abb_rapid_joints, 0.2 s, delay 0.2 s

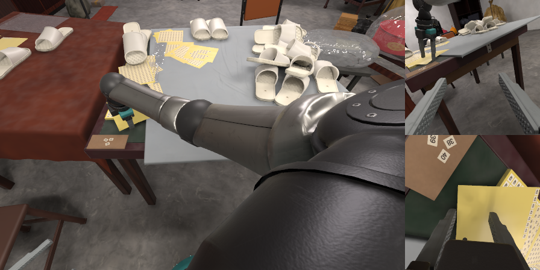R joints 49 8 -32 46 17 -67 -62, 606 -155 15, 40 -6 -91, 90 -14 41, 50. L joints 3 44 -29 64 -35 77 -137, 310 168 25, 21 -98 -7, -96 -19 -19, 80. Torso joints 229. Camera 67 -49 531, 47 -40 -79, -66 -76 0
T_ROB_R: MoveAbsJ [48.7,7.8,-32.1,45.8,17.4,-66.6,-62.3], vmax, fine, tool0;
T_ROB_R: g_MoveTo 50.1;
T_ROB_L: MoveAbsJ [2.8,43.8,-29.3,63.7,-35.2,77.4,-136.5], vmax, fine, tool0;
T_ROB_L: g_MoveTo 80.0;
Set_torso [228.9];

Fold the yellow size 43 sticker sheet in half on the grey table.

T_ROB_R: MoveAbsJ [36.6,11.5,-32.6,63.2,4.4,-58.0,-52.3], vmax, fine, tool0;
T_ROB_R: g_MoveTo 40.1;
T_ROB_L: MoveAbsJ [2.9,43.8,-29.3,63.6,-35.3,77.4,-136.5], vmax, fine, tool0;
